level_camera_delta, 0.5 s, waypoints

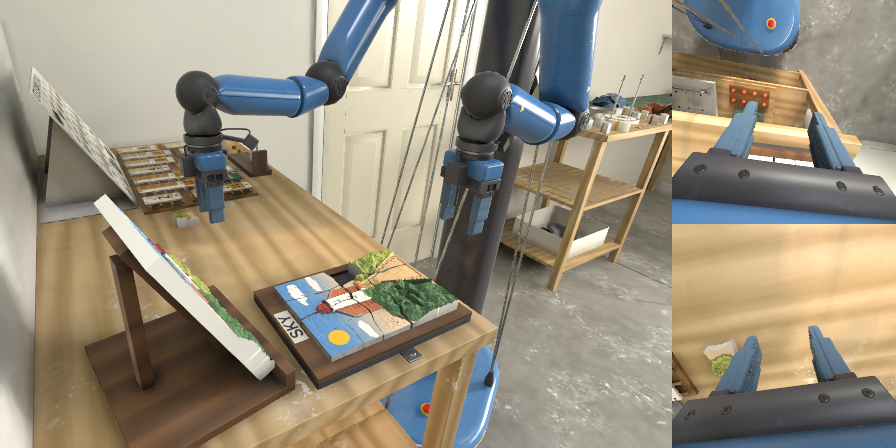R -229 354 753, 3 100 -5, 54 -6 -84, 56. L 248 325 701, 0 100 0, 51 0 -86, 60. Base. Camera 416, 2 44 90, 100 -5 0

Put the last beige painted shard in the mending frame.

R416503558505500503500 L500500500 B500500500
